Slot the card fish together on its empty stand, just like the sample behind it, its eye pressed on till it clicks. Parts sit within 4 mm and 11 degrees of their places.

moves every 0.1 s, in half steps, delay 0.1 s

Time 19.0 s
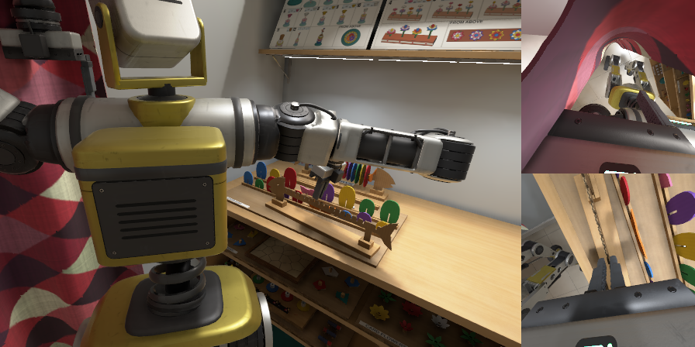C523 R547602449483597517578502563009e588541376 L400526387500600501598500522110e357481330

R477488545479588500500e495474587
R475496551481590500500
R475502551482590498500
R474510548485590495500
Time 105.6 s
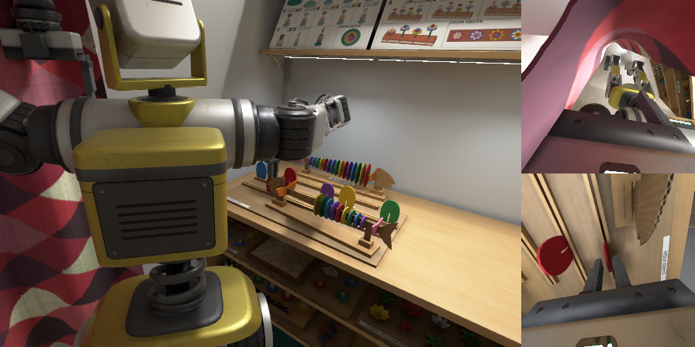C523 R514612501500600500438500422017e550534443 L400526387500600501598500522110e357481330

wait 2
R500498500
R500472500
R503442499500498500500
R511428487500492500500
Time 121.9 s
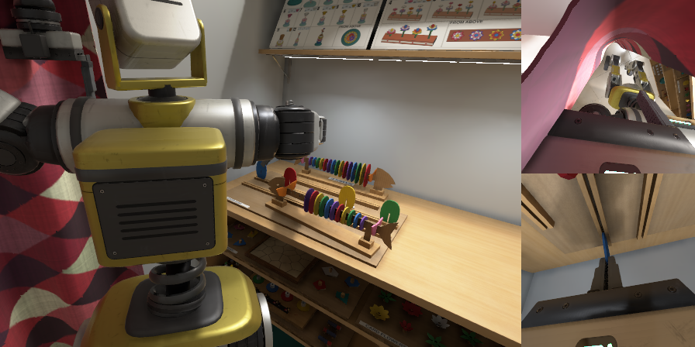C523 R505608536457584534438500422003e537548447 L400526387500600500598500522110e357481330

R514450469499484496500
R526450445499470491500
R539452420497456489500
R548454398495444488500
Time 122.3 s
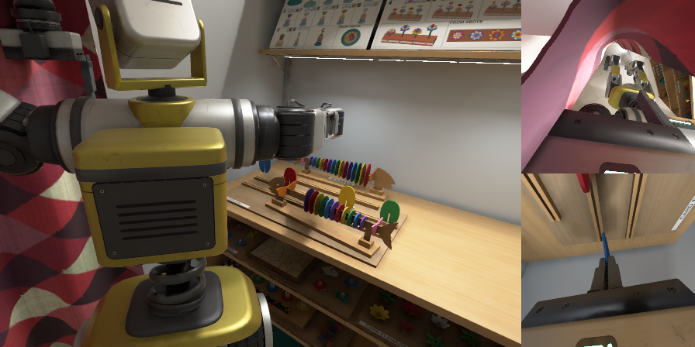C523 R509597527457586526452502412003e547541444 L400526387500600500598500522110e357481330

R552456386493438489500
R553458383494434494500
R553462381495432496500
R555464381494432500500
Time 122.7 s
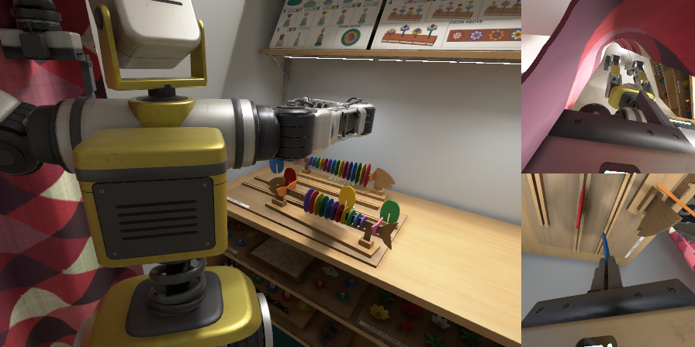C523 R521588502456590503496502400003e564536433 L400526387500600500598500522110e357481330

R555468381493432502500
R555476383494432506500
R554484385492434510500
R551492395492442512500
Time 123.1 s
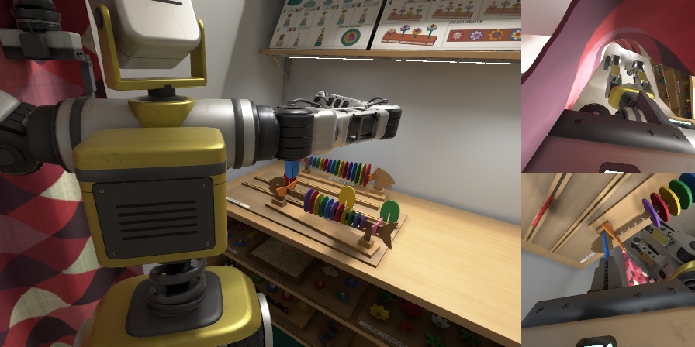C523 R533582477459589478544499410003e574534421 L400526387500600500598500522110e357481330

R544502411494450513500
R529510438495464509500
R516514463496480505500
R507516485497490503500
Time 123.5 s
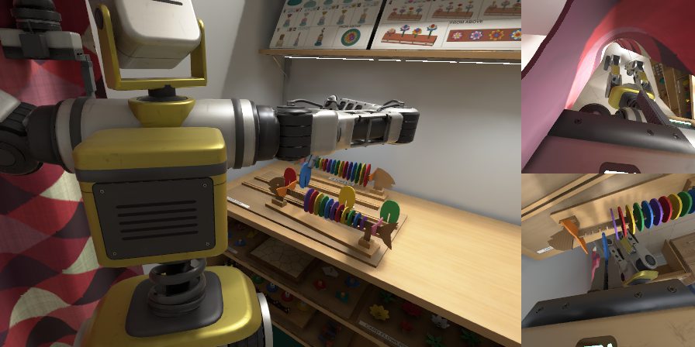C523 R541582460462585462570500429003e580534412 L400526387500600501598500522110e357481330

R503516497
R500512500500500500500
R500508500
hold
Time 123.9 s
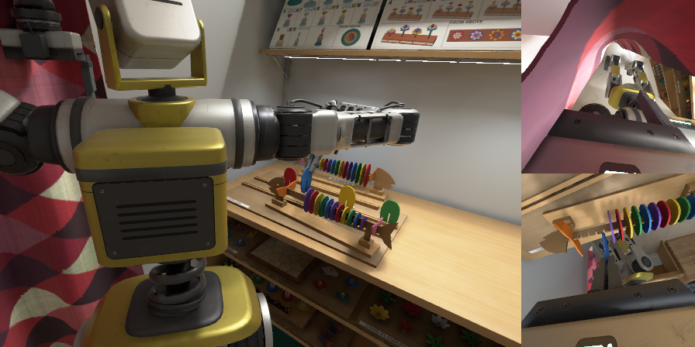C523 R541585459462584461572500431003e580535411 L400526387500600501598500522110e357481330

hold
R499502502
R499508502
R500514500
R500520500
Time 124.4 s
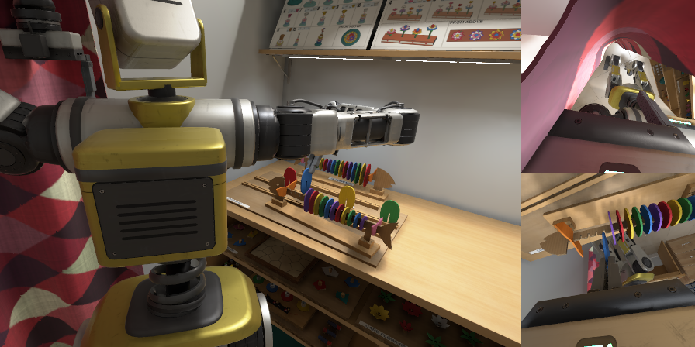C523 R541586459462584461572500431003e580535411 L400526387500600501598500522110e357481330

R500524500
R500532500
R500538500
R499540502
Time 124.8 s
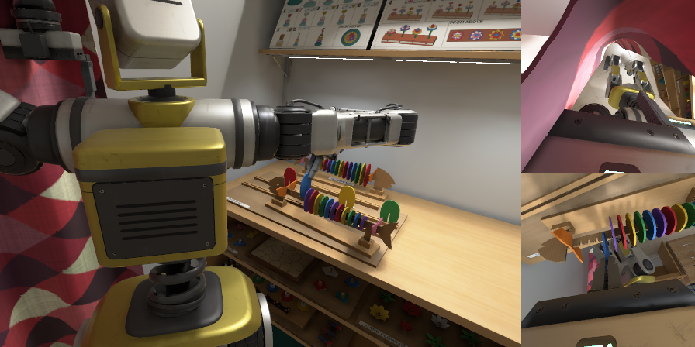C523 R541591459462584461572500431003e580536411 L400526387500600501598500522110e357481330

R499538502e498498508
R500532500e496500505
R500524500e499502502
R500518500
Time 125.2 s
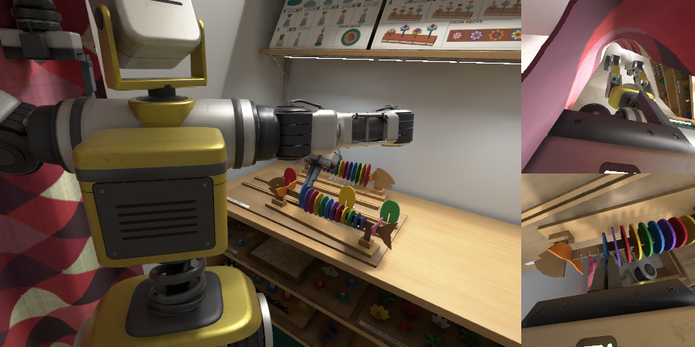C523 R541600459462584461572500431003e579537413 L400526387500600501598500522110e357481330

R499510502
hold
hold
hold
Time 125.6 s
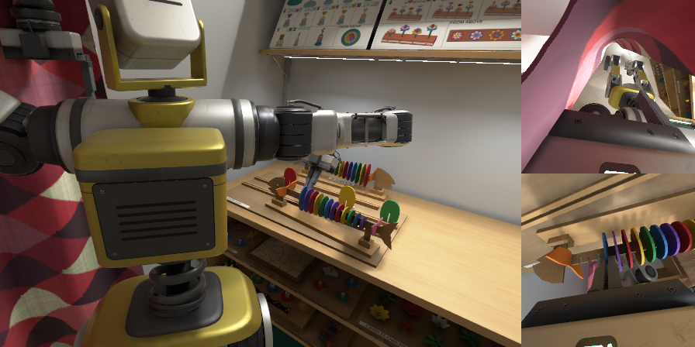C523 R541602459462584461572500431003e579537413 L400526387500600501598500522110e357481330

hold
hold
hold
hold
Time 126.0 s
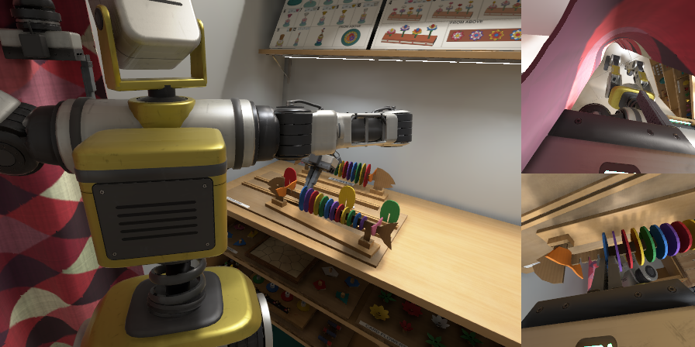C523 R541602459462584461572500431003e579537413 L400526387500600501598500522110e357481330

hold
hold
hold
hold
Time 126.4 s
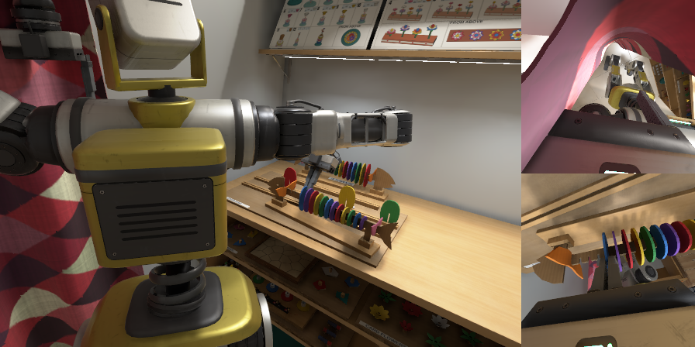C523 R541602459462584461572500431003e579537413 L400526387500600501598500522110e357481330

hold
hold
hold
hold
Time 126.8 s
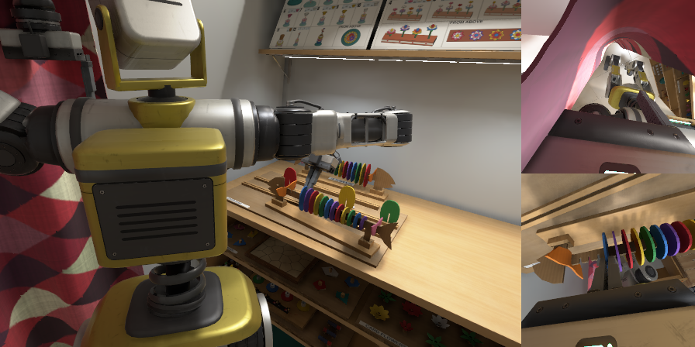C523 R541602459462584461572500431003e579537413 L400526387500600501598500522110e357481330

hold
hold
hold
R500504500500500500510
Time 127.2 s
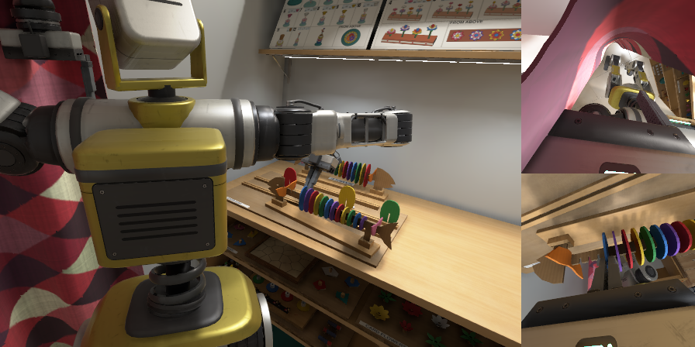C523 R541602459462584461572500431003e579537413 L400526387500600501598500522110e357481330

R500504500500500500506
hold
hold
R501492498
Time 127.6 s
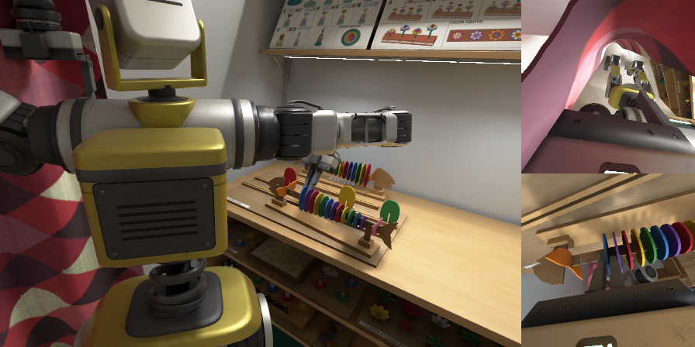C523 R541603459462584461572500431008e579537414 L400526387500600501598500522110e357481330

R500468500
R504448499501504498500
R526452498499516489500
R555470493497530478512
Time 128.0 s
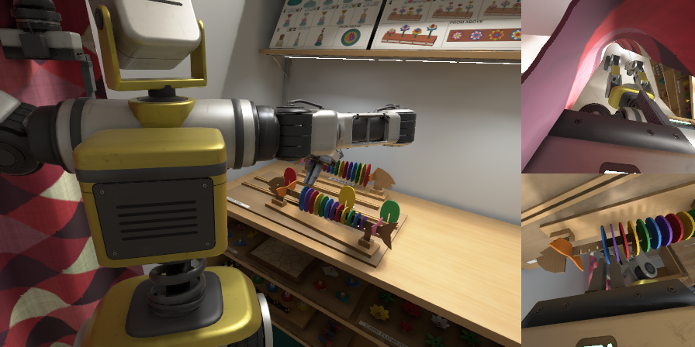C523 R542595459463585462570499429008e580536412 L400526387500600501598500522110e357481330

R590486489497548465500
R618496486497564457500
R631506484499572458500
R633514484502572461500
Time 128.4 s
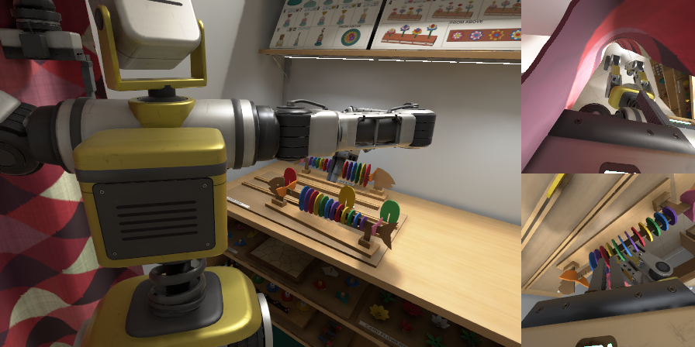C523 R563593457473593473534483408008e584534402 L400526387500600501598500522110e357481330

R633520484505574464500
R633522484509576465500
R633524484512576468500
R624524488513572473500
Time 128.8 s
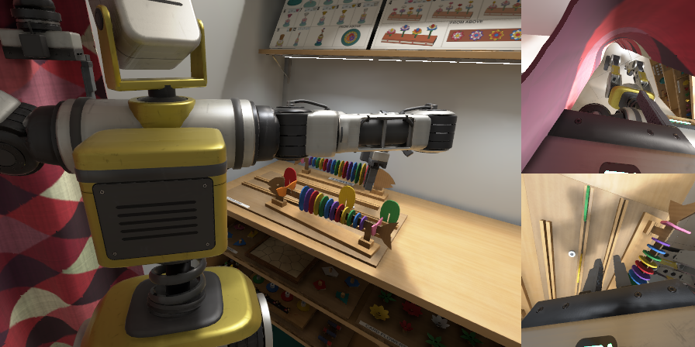C523 R593597453488599489474486404020e587532390 L400526387500600501598500522110e357481330

R596526489513558479500e503504478 Le499500502
R563526493511540487500
R530520499506520494500
R506516500
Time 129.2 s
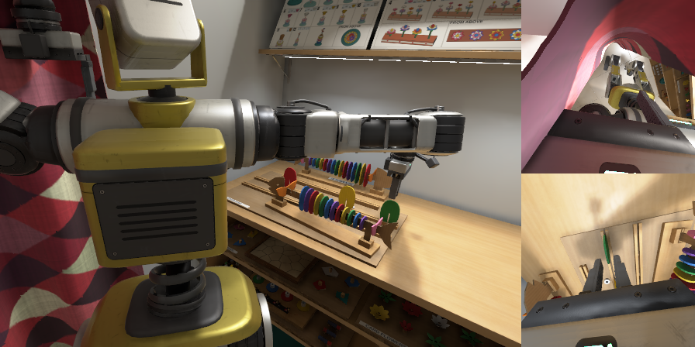C523 R611602451499600500438500421020e588532385 L400526387500600501598500522110e356481331

R497508501
R498502499500500500500
hold
hold
R497516501
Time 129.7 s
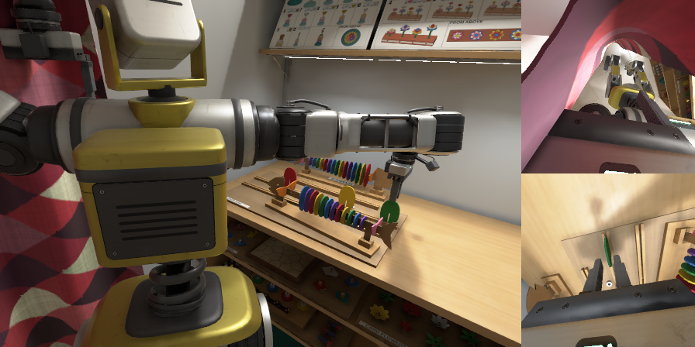C523 R611604451500600500438500422020e588532385 L400526387500600501598500522110e356481331

R497530501
R499528502
R499516502500500500480
R500508500
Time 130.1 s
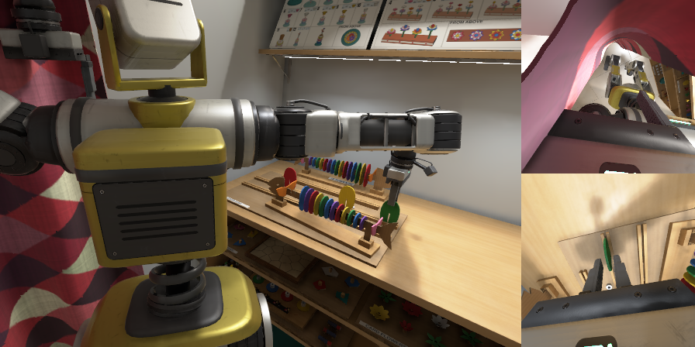C523 R611608451500600500438500422020e588533386 L400526387500600501598500522110e356481331

hold
hold
R500498500
R500474500
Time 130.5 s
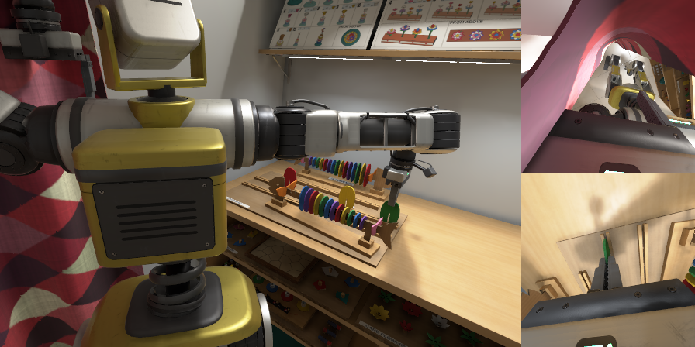C523 R611609451500600500438500422003e588533386 L400526387500600501598500522110e356481331

R498446499
R487434500500494500500
R473436504500484500500
R449438507498470499500
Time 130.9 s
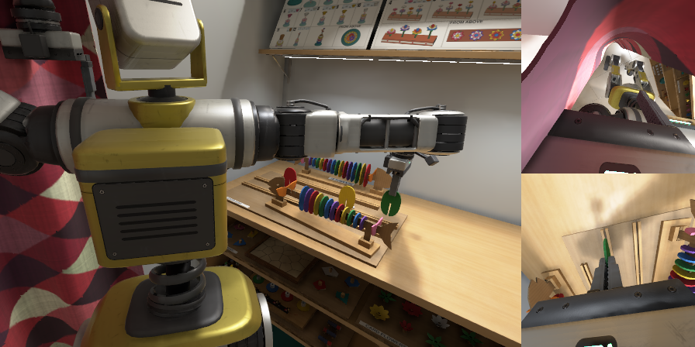C523 R609598451500600500440500420003e588532384 L400526387500600501598500522110e357481331

R423438511500456500500
R403440513500446500500e501504496
R391444513500438500500e501508511
R386448515500436500500
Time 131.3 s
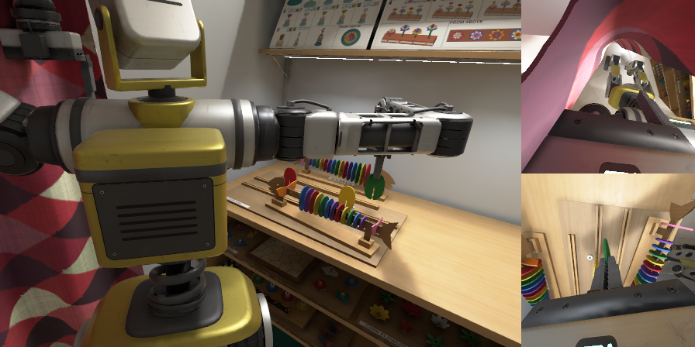C523 R591584454500600500472501404003e588531381 L400526387500600501598500522110e357481331

R386452515499436502500
R386458514497434501500
R386466514497434501500
R386476515499436502500
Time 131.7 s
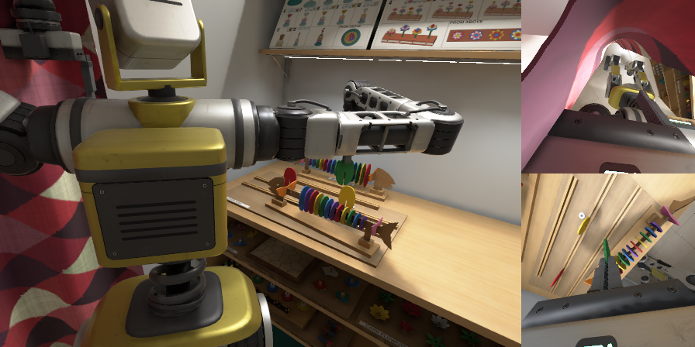C523 R566574457501600500521500402003e588532388 L400526387500600501598500522110e357481331

R388486514499438502500
R397500513500444500500
R412516511500452500500
R439540507499464502500
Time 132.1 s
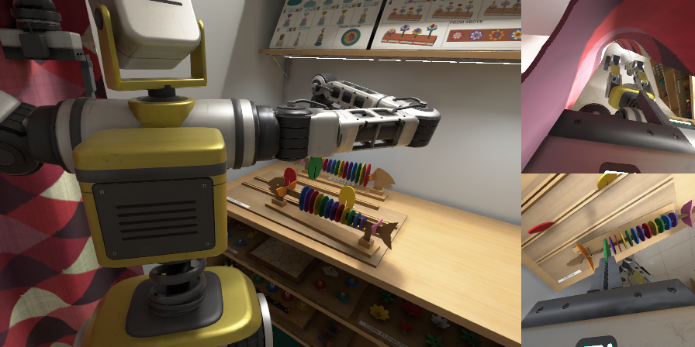C523 R543573460501600500561500421003e585532401 L400526387500600501598500522110e357481331

R465558505499478502500
R484548503
R496526501502498501500
R500512500
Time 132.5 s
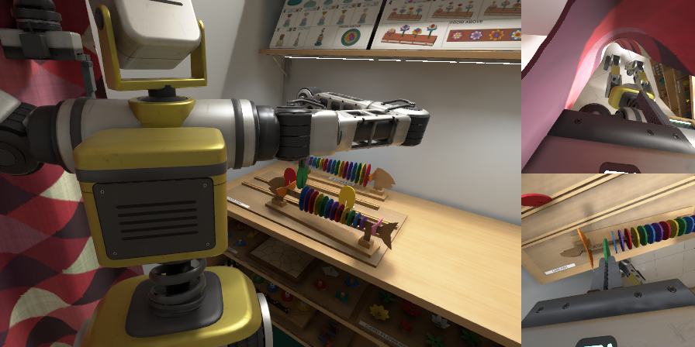C523 R536582461500600500572500431003e583533406 L400526387500600501598500522110e357481331

R501508498
R500504500
hold
hold
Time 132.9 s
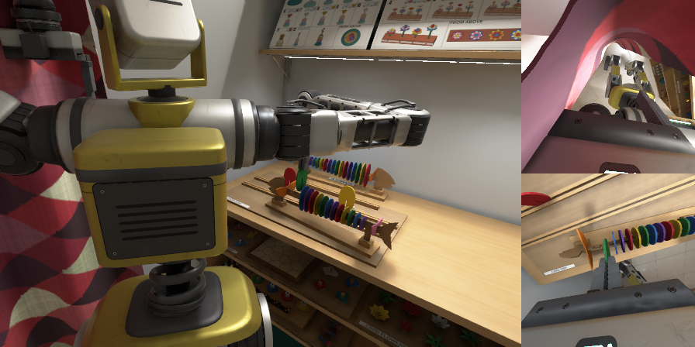C523 R536584461500600500572500431003e583534406 L400526387500600501598500522110e356481331

R500506500
R498514499
R498520499
R500524500
R500532500
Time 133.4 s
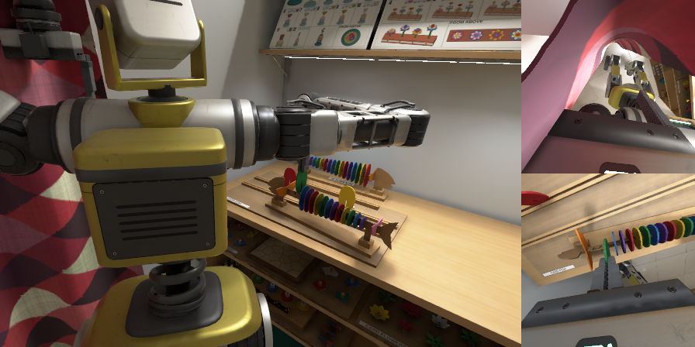C523 R536586461500600500572500431003e583534406 L400526387500600501598500522110e356481331

R500540500
R500544500
R500540500
R500532500
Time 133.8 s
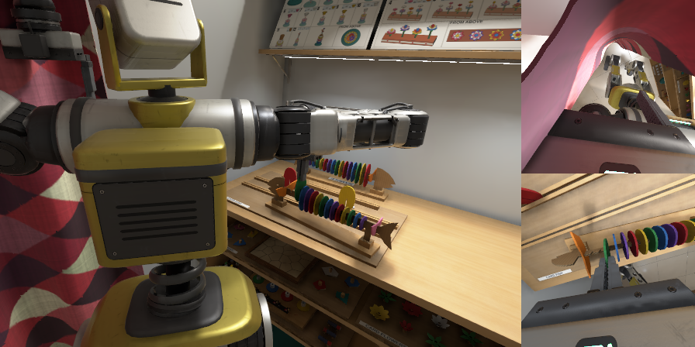C523 R536594461500600500572500431003e583535406 L400526387500600501598500522110e356481331

R500524500
R500516500
R500512500
hold
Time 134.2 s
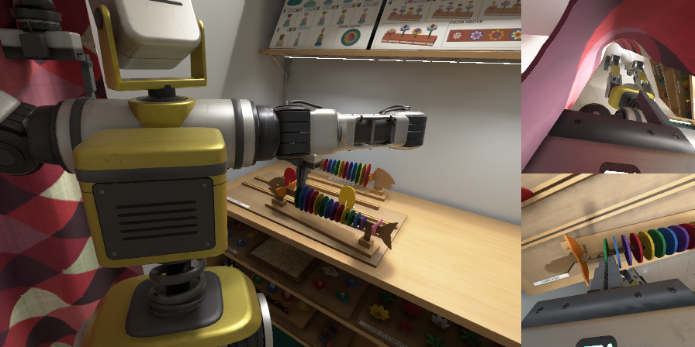C523 R536600461500600500572500431003e583536406 L400526387500600501598500522110e356481331

R500502500
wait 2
R500500500500500500510
R500500500500500500506
hold
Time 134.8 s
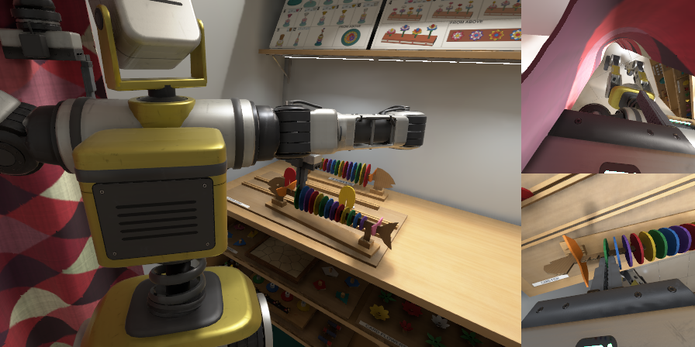C523 R536601461500600500572500431003e582536406 L400526387500600501598500522110e356481331

hold
R500488500
R500468500
R510460503500514500500
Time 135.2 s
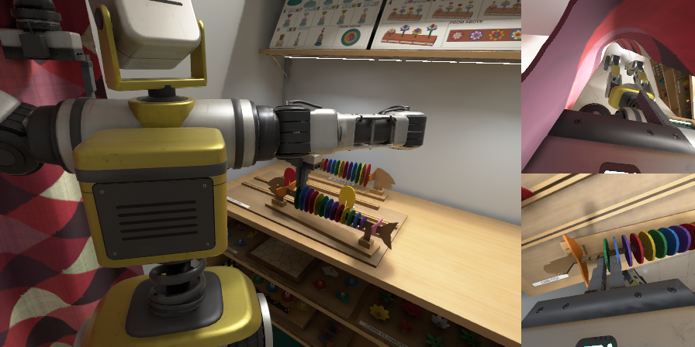C523 R536600461500600500572500431009e583536406 L400526387500600501598500522110e357481331

R529468509500536500500
R557484519500560500511
R586496528500578500500
R605506532500588500500
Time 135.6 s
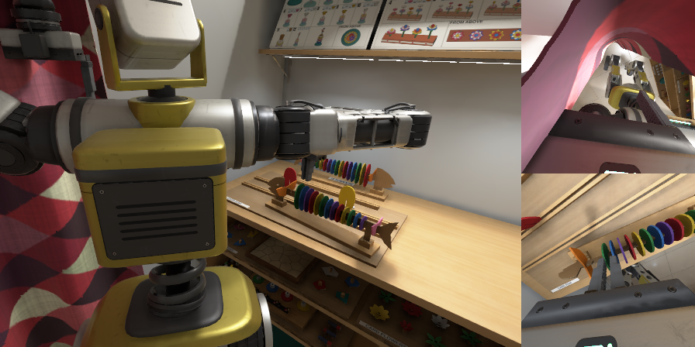C523 R542593463500600500552500415019e584535404 L400526387500600501598500522110e357481331

R609514533500590500500
R609518533500590500500
R609522533500590500500
R594524528501584498500
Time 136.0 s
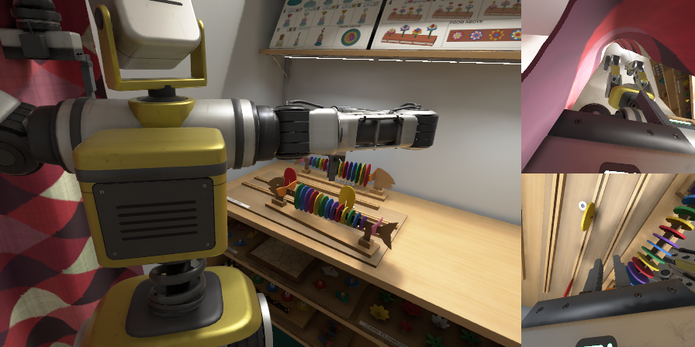C523 R565596470499600500487500401020e585534401 L400526387500600501598500522110e356481331

R568526522501570498500
R539524515501548498500
R515518505
R502512501
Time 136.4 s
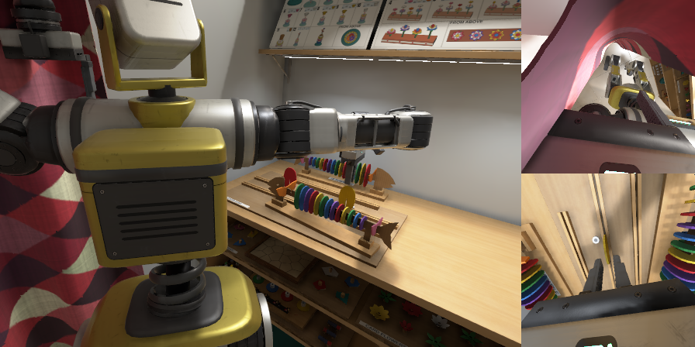C523 R581600474500600500441500419020e584535403 L400526387500600501598500522110e356481331

R500504500500500500500
hold
hold
R498516499
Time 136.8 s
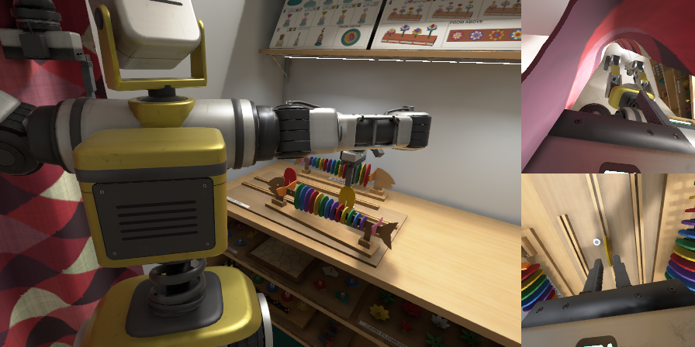C523 R582602475500600500437500422020e584536404 L400526387500600501598500522110e356481331

R498532499
R500530500
R500518500500500500480
R500508500
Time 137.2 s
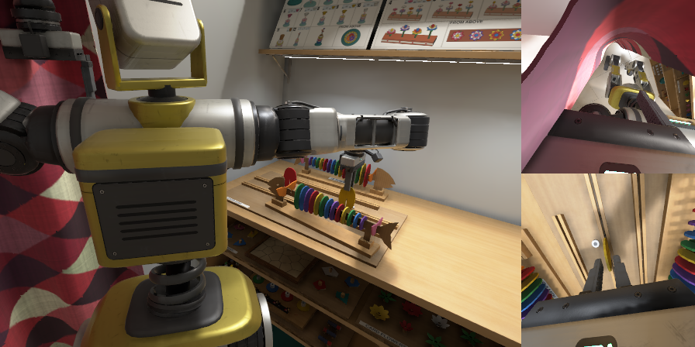C523 R581607475500600500437500422020e583537404 L400526387500600501598500522110e357481331

hold
hold
R500498500
R498472499
R498440499500498500500
